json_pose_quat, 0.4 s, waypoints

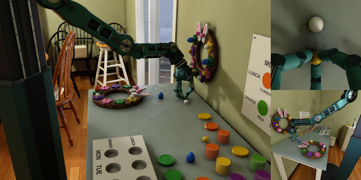R 498 401 20, 0 0 -100, -100 -1 0, 14, tips 0 -16 151, 12 7 151, -14 8 151. Base. Camera 713 -779 521, -35 86 -37, 93 36 -2
{"arm": {"position": [0.498, 0.401, 0.020], "rotation": [0.002, -0.712, 0.702, -0.001], "gripper": 0.014, "thumb": [0.000, -0.016, 0.151], "index": [0.012, 0.007, 0.151], "middle": [-0.014, 0.008, 0.151]}, "base": [0.000, 0.000, 0.000]}

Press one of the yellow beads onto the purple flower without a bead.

{"arm": {"position": [0.457, 0.391, 0.087], "rotation": [0.004, -0.750, 0.661, -0.001], "gripper": 0.000, "thumb": [0.000, 0.005, 0.139], "index": [-0.015, -0.009, 0.131], "middle": [0.014, -0.008, 0.131]}}
